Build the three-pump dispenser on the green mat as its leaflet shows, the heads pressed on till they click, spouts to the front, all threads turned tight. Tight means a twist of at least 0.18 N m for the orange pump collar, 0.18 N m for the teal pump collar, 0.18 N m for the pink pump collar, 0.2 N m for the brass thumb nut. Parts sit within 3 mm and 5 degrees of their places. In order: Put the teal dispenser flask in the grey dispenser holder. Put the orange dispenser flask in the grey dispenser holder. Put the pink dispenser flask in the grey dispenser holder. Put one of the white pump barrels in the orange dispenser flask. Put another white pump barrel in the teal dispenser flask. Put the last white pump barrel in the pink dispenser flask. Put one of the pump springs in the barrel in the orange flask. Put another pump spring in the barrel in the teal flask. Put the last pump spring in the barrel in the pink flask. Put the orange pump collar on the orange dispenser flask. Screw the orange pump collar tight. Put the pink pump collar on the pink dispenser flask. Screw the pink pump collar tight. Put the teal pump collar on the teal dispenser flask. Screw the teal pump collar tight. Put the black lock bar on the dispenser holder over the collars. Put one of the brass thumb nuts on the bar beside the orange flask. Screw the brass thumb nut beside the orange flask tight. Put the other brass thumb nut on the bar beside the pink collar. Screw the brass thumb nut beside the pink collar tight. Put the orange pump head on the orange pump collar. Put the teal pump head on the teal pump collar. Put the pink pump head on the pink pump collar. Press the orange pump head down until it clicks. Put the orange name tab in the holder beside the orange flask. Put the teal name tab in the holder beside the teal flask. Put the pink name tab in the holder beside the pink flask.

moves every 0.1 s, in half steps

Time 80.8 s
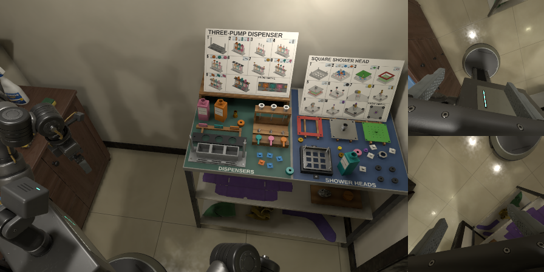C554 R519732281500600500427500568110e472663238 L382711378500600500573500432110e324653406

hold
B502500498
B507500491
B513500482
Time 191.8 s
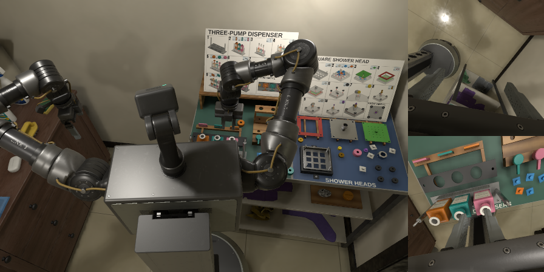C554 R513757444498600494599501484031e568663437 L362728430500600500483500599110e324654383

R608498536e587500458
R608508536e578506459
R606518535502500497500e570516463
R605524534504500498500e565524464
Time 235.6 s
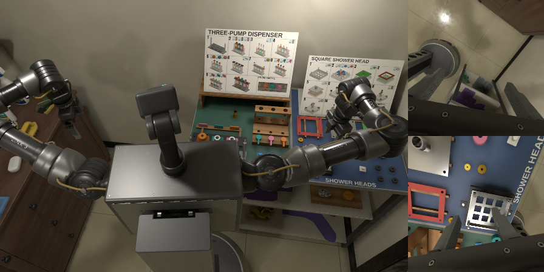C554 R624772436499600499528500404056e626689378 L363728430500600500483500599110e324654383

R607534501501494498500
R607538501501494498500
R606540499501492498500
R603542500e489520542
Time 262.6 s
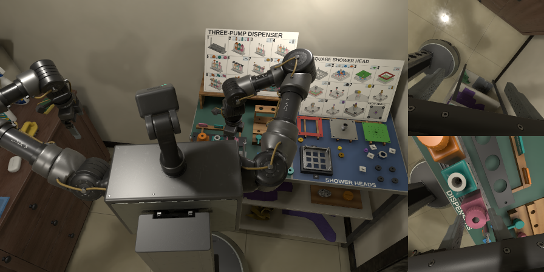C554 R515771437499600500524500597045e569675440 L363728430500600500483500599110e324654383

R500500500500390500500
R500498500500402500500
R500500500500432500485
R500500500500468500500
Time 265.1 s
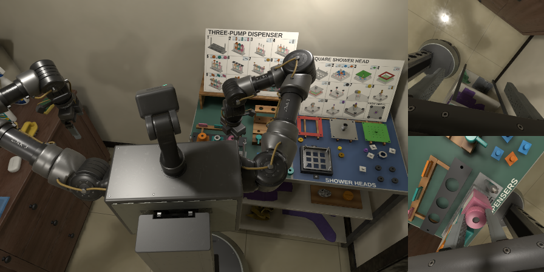C554 R515772437500600500551500414034e569676441 L363728430500600500483500599110e324654383

R500500500500562500500
R500500500500542500500
R500500500500540500500
R500500500500544500500
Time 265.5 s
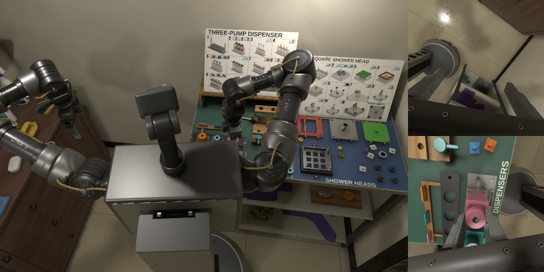C554 R515772437500600500513500401034e569676441 L363728430500600500483500599110e324654383

R500500500500546500500
R500500500500536500500
hold
R500500500500508500500
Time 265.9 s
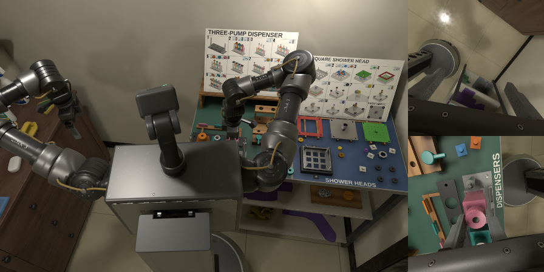C554 R515772437500600500491500400035e569676441 L363728430500600500483500599110e324654383

hold
hold
R500500500500502500511
hold
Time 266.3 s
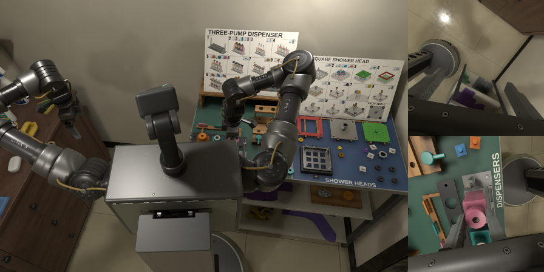C554 R515772437500600500490500401040e569676441 L363728430500600500483500599110e324654383

hold
hold
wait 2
R500480500
R503462500
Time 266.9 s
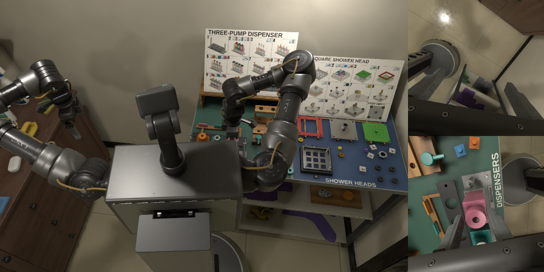C554 R515770437500600500489500401046e569675440 L363728430500600500483500599110e324654383

R507460500e511462486
R516466502500498500510
R538472506500492500500
R560480510500488500500
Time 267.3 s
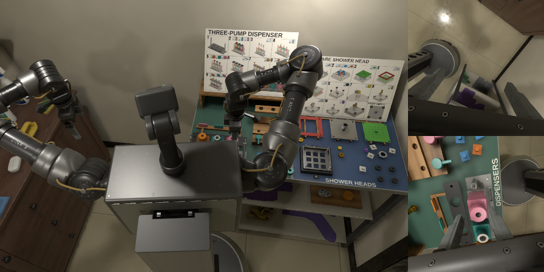C554 R518762438500600500491500400046e574669436 L362728430500600500483500599110e324654383

R578494513500488500500
R580512513500488500500
R570538510500486500500
R554560508500486500500e540544483
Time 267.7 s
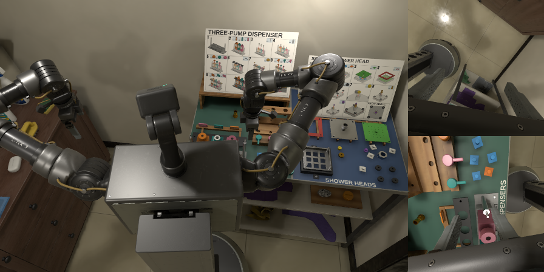C554 R535765440499600500501500400056e590673428 L363728430500600500483500599110e324654383

R535576506500486500500e524548495
R519578504500486500500
R509564502501490498500
R504544501501494498500
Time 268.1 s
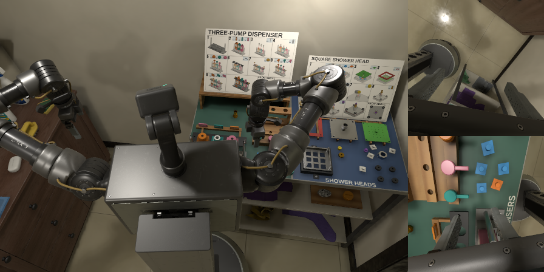C554 R540781441500600499511500401056e592684428 L363728430500600500483500599110e324654383

R500522500
R498506499502498501500
R498500499
hold
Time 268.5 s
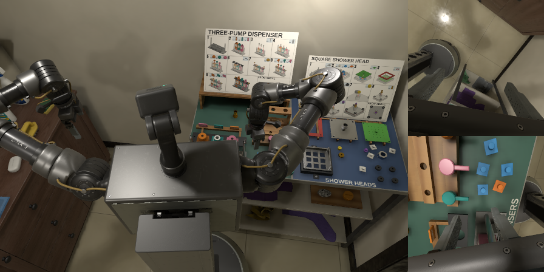C554 R540784441499600500513500401056e593686429 L363728430500600500483500599110e324654383

B499500499
B490500491
B475501477
R503496492 B462501464
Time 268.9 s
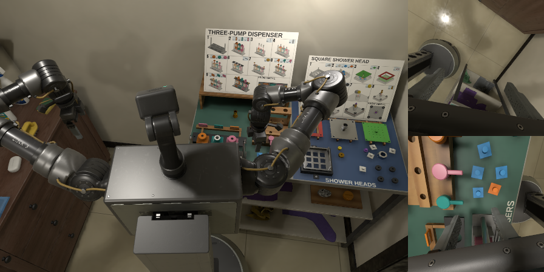C554 R543784436500600499510499400056e595686420 L365729431500600499486501599110e326654383

L505492486 B458501461
B464501467
R499500502 B479501480
L495508514
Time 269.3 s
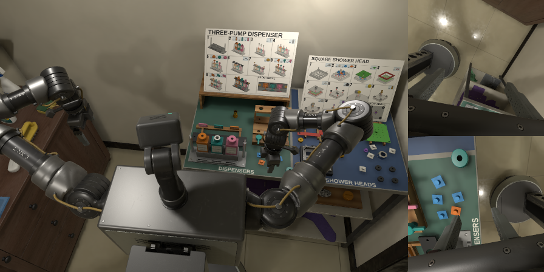C554 R553783410499600501500501400056e603686392 L375727421500600501496499600110e331654382

hold
hold
hold
R503496490
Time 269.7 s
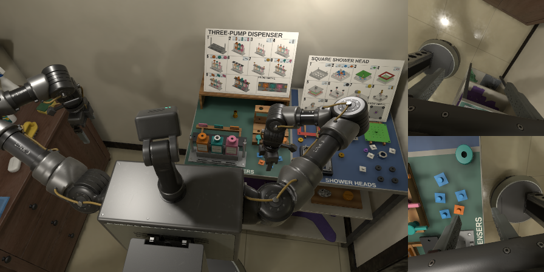C554 R551784413499600500500500400056e602686394 L374729425500600500495500600110e330654382

hold
hold
hold
hold
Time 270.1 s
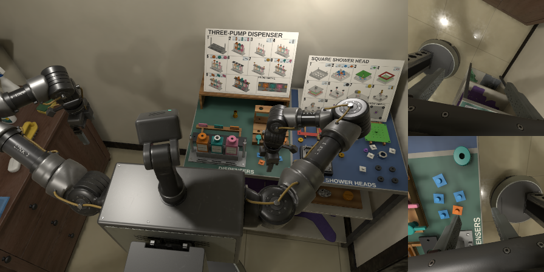C554 R552784413499600500500500400056e602686394 L374728424500600500495500600110e330654382

R504498498
R522494497500496500500
R546492499500490500500
R572492504500484500500
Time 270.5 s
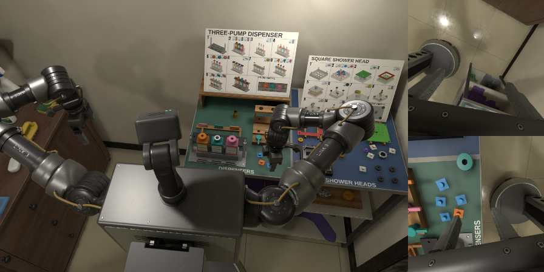C554 R556783412499600500504500400056e605685390 L374728423500600500495500600110e330654382

R592494504500480500500
R593506502500480500500
R584520501500480500500e537510448
R554538501501484498500e520518473
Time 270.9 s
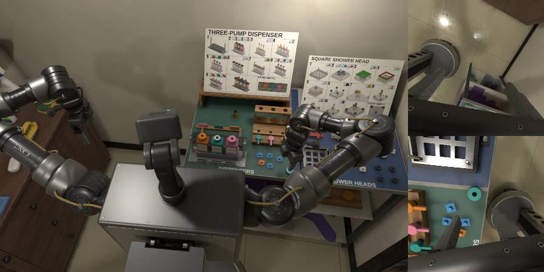C554 R575784413499600500518500402056e615687377 L374728423500600500495500600110e330654382

R529552502501490498500e510532490
R509554502e502546501
R500544503500498500500
R500524500
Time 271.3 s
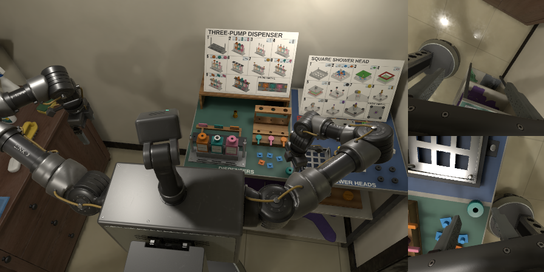C554 R579795413499600500523500403056e616695376 L374728424500600500495500600110e330654382

hold
R500500497
hold
hold
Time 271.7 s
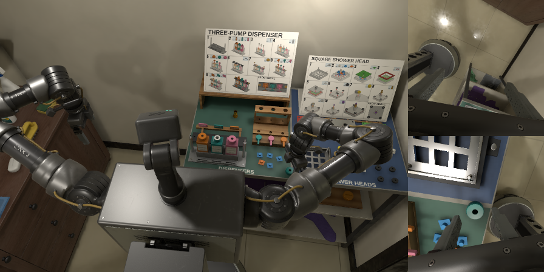C554 R579796413499600500523500403056e616695376 L374728423500600500495500600110e330654382

hold
R499518502500500500490
R496534502
R496538502
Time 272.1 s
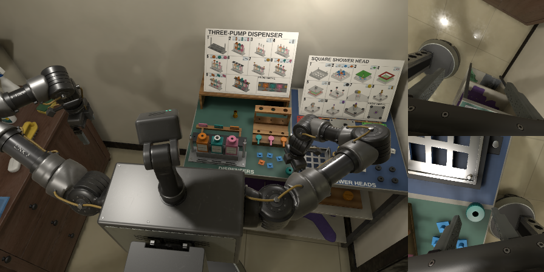C554 R578799413499600500523500403056e616697377 L374728423500600500495500600110e330654382

R499532502
R500520500
hold
hold
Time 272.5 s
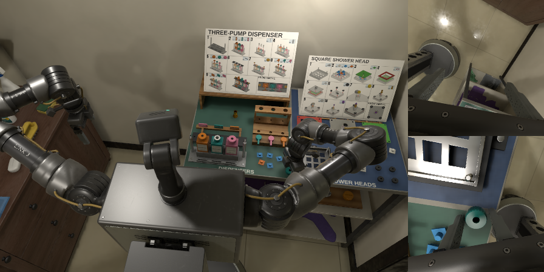C554 R578804414499600500523500403046e615700378 L374728424500600500495500600110e330654382

R500498500500500500485
hold
hold
hold
R500500500500500500495
